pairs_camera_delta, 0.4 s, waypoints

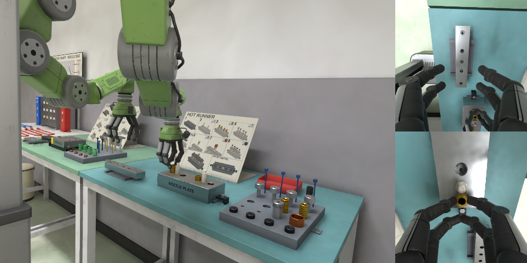R -106 123 986, -6 99 11, -63 5 -77, 15, tips 18 -14 146, 18 17 147, -18 4 143, -18 -6 143. L -303 28 1054, -6 99 12, 62 -6 78, 60, tips 18 38 147, 18 -38 147, -18 -38 147, -18 38 147. Base. Camera 299, 6 -99 -12

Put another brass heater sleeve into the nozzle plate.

R: position x=-1 y=+9 z=+1 rotation rx=+0.1 ry=+0.0 rz=+0.0 grip=-14 thumb thumb_x=+0 thumb_y=+21 thumb_z=-11 index index_x=+0 index_y=-32 index_z=-16 middle middle_x=+0 middle_y=-18 middle_z=-10 ring ring_x=+0 ring_y=+18 ring_z=-10 | L: position x=+0 y=+0 z=+0 grip=+1 thumb thumb_x=+0 thumb_y=+0 thumb_z=+0 index index_x=+0 index_y=+0 index_z=+1 middle middle_x=+0 middle_y=+0 middle_z=+1 ring ring_x=+0 ring_y=+0 ring_z=+1
